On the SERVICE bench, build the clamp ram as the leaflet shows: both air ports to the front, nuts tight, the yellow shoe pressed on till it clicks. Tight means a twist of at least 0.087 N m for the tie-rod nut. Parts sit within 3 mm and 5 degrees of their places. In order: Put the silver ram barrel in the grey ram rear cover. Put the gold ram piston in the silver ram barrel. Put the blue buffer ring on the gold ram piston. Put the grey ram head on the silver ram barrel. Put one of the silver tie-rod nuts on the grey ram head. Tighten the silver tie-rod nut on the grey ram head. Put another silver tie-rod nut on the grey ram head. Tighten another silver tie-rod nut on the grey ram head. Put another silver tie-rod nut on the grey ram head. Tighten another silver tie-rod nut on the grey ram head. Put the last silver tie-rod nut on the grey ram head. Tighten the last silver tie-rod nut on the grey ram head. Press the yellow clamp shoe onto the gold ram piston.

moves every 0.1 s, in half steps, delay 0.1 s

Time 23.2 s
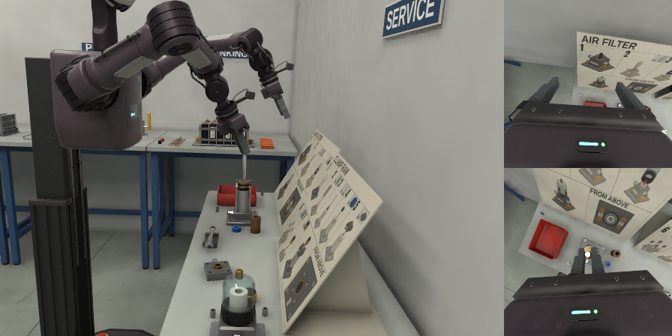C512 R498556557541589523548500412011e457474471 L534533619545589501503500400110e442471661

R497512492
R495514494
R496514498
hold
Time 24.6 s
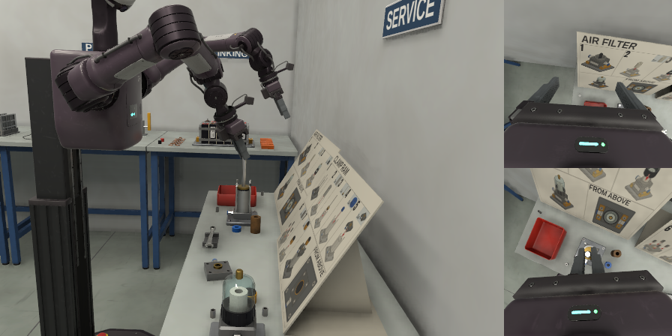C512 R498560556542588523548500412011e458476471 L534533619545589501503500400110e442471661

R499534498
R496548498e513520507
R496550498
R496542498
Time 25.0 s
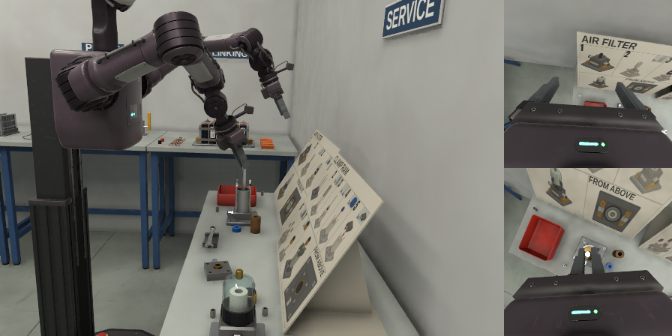C512 R498570556542588523548500412011e461481472 L534533619545589501503500400110e442471661

R496528498
R496512498
hold
hold
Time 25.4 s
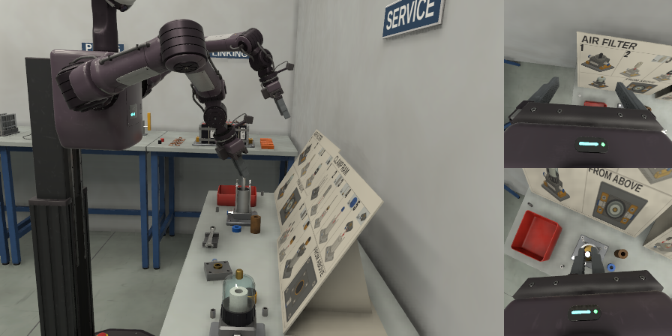C512 R498574556542588523548500412011e462483473 L534533619545589501503500400110e442471661

R499498498500500500519
hold
hold
hold
hold
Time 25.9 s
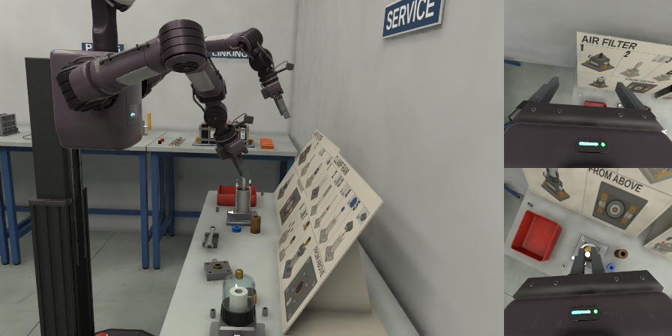C512 R498574556541588523548500412021e462483473 L534533619545589501503500400110e442471661

hold
R496486498
R496464498
R494454489501504502500
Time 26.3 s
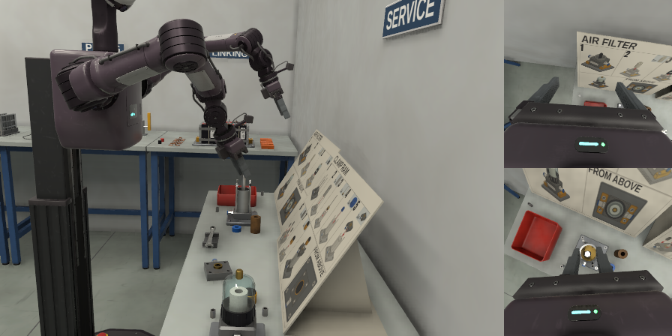C512 R498572556542588523548500412030e461481472 L534533619545589501503500400110e442471661

R487460473502512506500
R476478453506522511500
R468500431511536517500e473508445
R465518418511548522500e471514442
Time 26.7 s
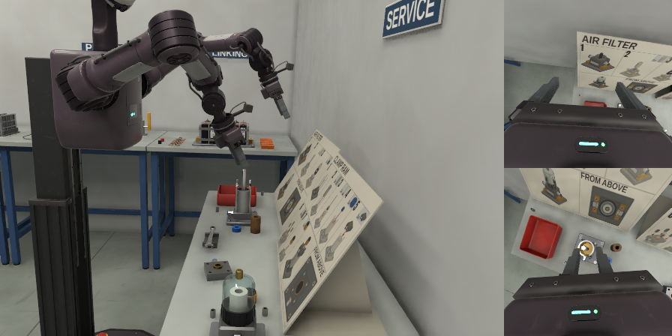C512 R495565549539590520536506407030e455480463 L534533619545589501503499400110e442471661

R465532418513556523500e474522447
R470544425511562522522
R476552433510564523500
R484564447508564524500
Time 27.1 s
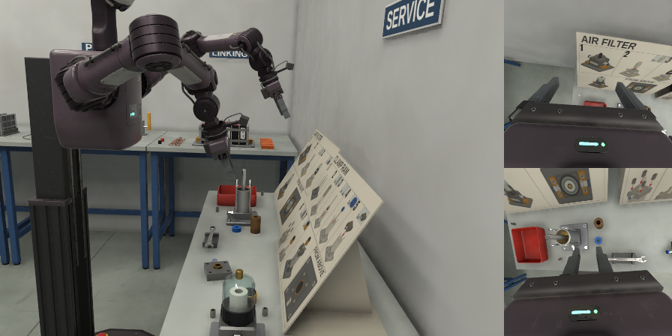C512 R488573532531594514490518402030e450486453 L534533619545589501503500400110e442471661

R496574465508566524500
R506578485505564526500
R515576506501560527500e547534552
R519570521498554527500e552534568
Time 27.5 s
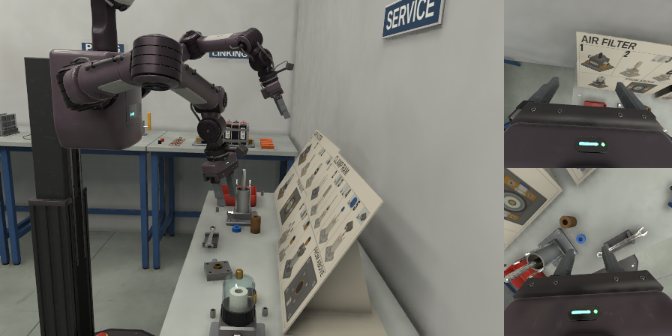C512 R488590525517598507441516421052e457495458 L534533619545589501503500400110e442471661

R520562530495544524500e549536574
R517550529495532519500
R511538522496522511500
R505522514498512504500
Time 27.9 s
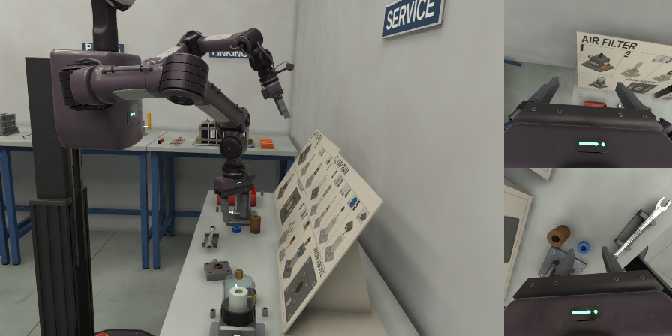C512 R493603532501600500418501442052e465502471 L534533619545589501503500400110e442471661

R501508504
hold
hold
hold
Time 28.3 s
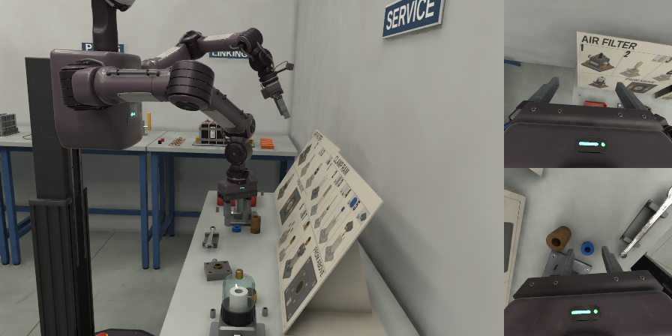C512 R493605533500600500416500445052e466503472 L534533619545589501503500400110e442471661

hold
hold
R499498498
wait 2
R500510500
R500520500
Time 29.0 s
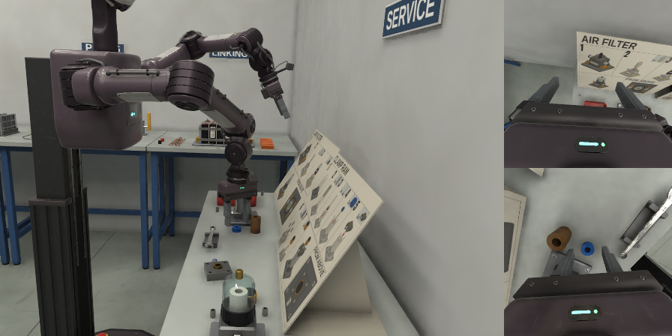C512 R494606533500600500416500445052e466504472 L534533619545589501503500400110e442471661

R497522500
R497516500
R497508500
hold
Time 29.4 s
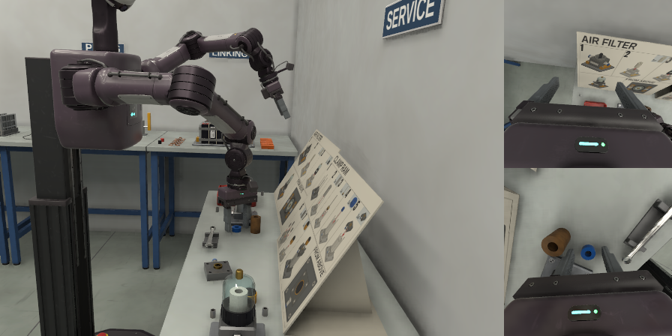C512 R494610533500600500417500445052e467506473 L534533619545589501503500400110e442471661

hold
R499498498500502500460
R499498498500502500460
R499500498500500500460
R499500498500500500460
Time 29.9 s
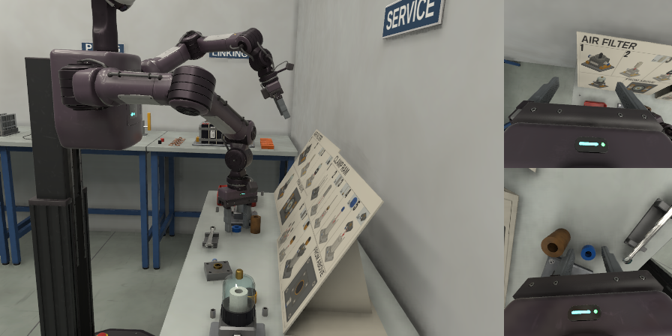C512 R494610533500600500416500446038e467506473 L534533619545589501503500400110e442471661

R497498500500500500469
hold
hold
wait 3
R498476497
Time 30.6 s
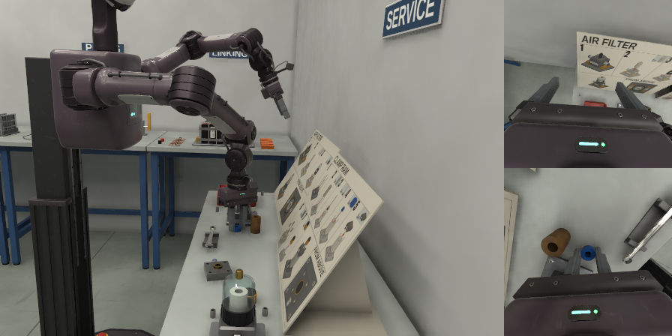C512 R494610533500600500416500446026e467506474 L534533619545589501503500400110e442471661

R496452495502496499500
R488436484502488496500
R478426471503478490500
R472418463502468486500e464448442
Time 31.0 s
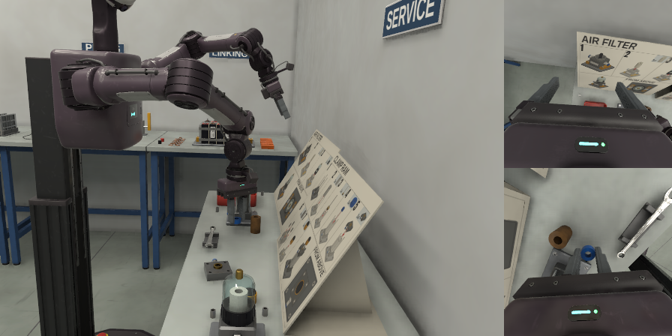C512 R492599531503600501420503440026e463499466 L534533619545589501503500400110e442471662

R470416467502460483500e458446449
R476414488499454486500
R486414511497452492500
R503424540495450496500e501444534
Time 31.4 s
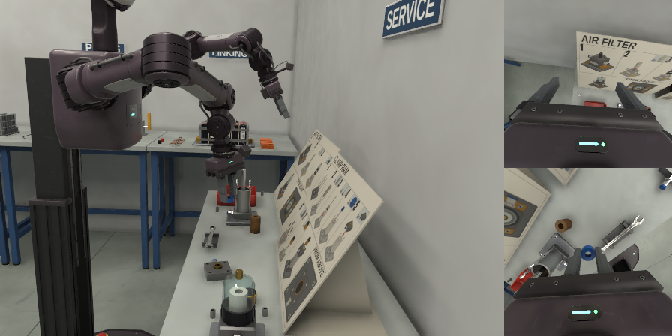C512 R487580526513599504444511418026e455487458 L534533619546589501503500400110e442471661

R518436567493450500500e515436566
R525448582492452506500e527452588
R526462583493454513500e531470600
R527476578493462513500
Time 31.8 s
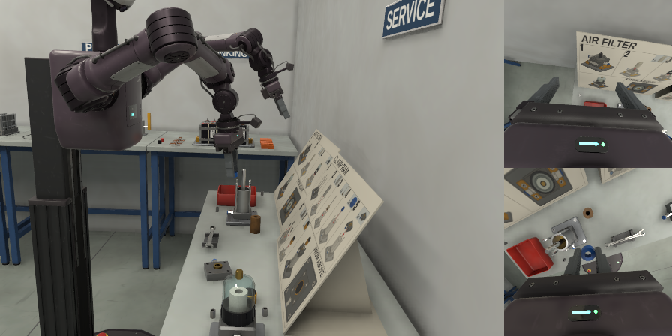C512 R491567541509600503478505403026e460476476 L534533619545589501503500400110e442471661

R525486569494470512500e518482599
R518500549496480508500e508484580
R513506530498488501500e504494552
R504506512
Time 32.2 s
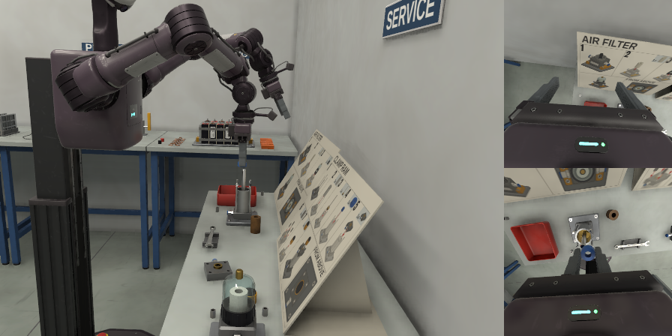C512 R497566555500600499498499400026e462473493 L534533619545589501503500400110e442471661

hold
R498500497
hold
R497500500
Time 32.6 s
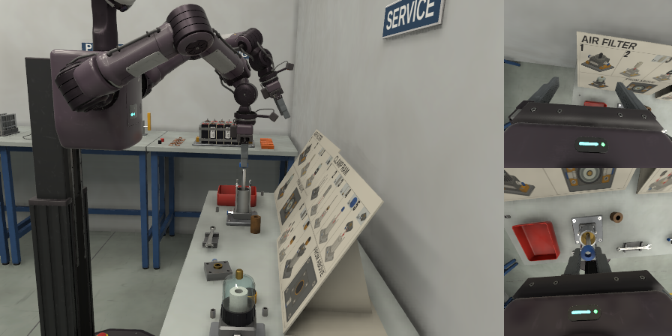C512 R497566556501600500500500400026e463473493 L534533619545589501503500400110e442471661

R499506498501500502500
R499514496
R499518496
R498516497
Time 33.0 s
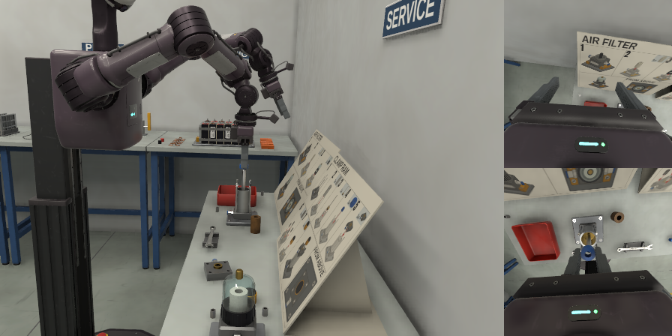C512 R498568556500600500500500400026e464474493 L534533619545589501503500400110e442471661

R498508497
hold
hold
hold
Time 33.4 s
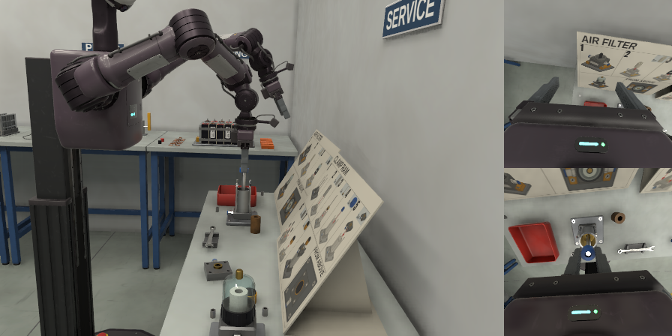C512 R498570556500600500500500400026e464475493 L534533619545589501503500400110e442471661

hold
R499516498
R499532498
R496544498
R498546497
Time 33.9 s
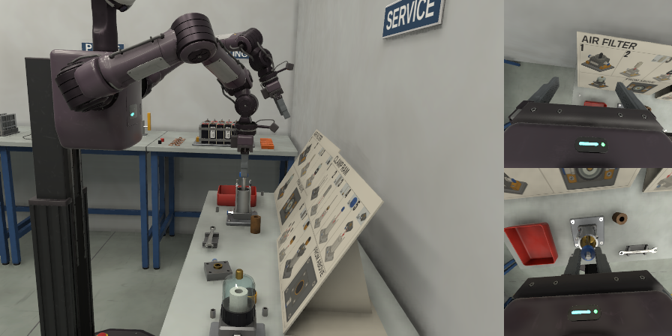C512 R498576556500600500500500400026e465479494 L534533619545589501503500400110e442471661

R498540497
R499528498
R496512498
R496502498
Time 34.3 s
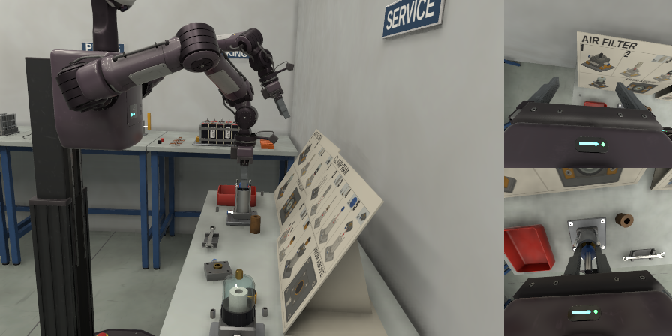C512 R498583556500600500500500400026e467482494 L534533619545589501503500400110e442471661

hold
hold
R499498498500500500510
hold
hold
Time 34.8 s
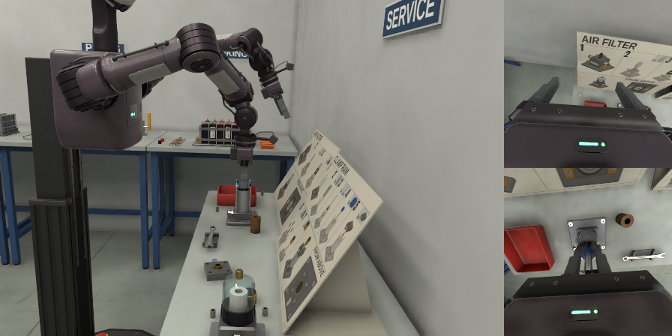C512 R498583556500600500500500400026e467482494 L534533619545589501503500400110e442471661

hold
hold
hold
R496488498
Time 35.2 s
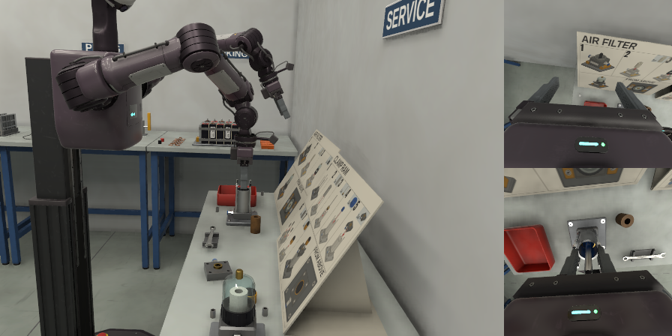C512 R498583556500600500500500400036e467482494 L534533619545589501503500400110e442471661

R496466498
R498444497
R498432497e484462502
R498432497
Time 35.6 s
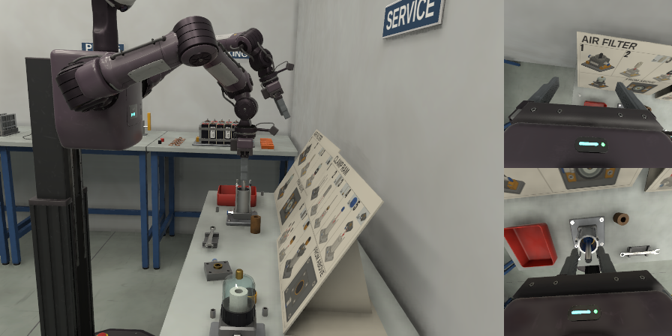C512 R498572556500600500500500400036e464476493 L534533619545589501503500400110e442471661

R498438494500502500500
R496456478500506497500
R493480455501510494500
R493498432503518488500
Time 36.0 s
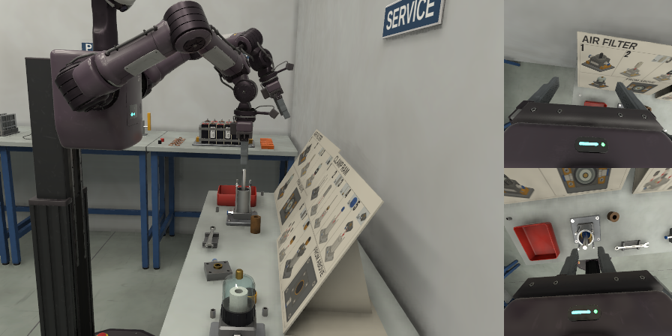C512 R497563551502600500495500400036e461471487 L534533619545589501503499400110e442471661

R493512415507526480500
R494520409509530473540
R492524410511534472540e463518402
R492526410512538473540e457524407
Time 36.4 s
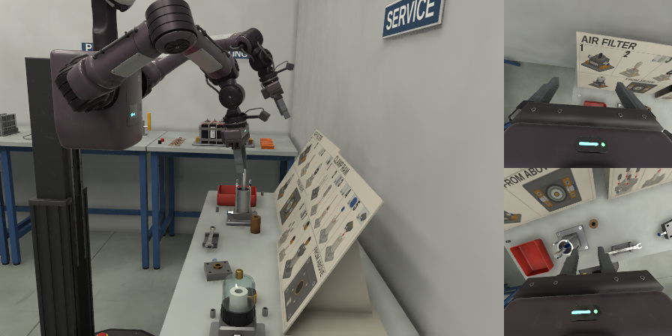C512 R496567532522598504474510404036e453474465 L534533619545589501503500400110e442471661

R491530409510542477540e457532417
R488536406507546487535e460536428
R488538401506548495500e461534439
R485540398504550499500e461532449
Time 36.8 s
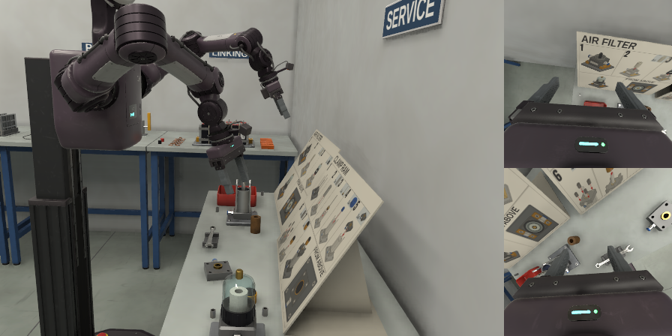C512 R493575511534594501444521420076e443481448 L534533619545589501503500400110e442471661

R484542399503550500500e462546451
R483542402499548506500e470554457
R480544402495546514500e483536478
R480546405492544519500
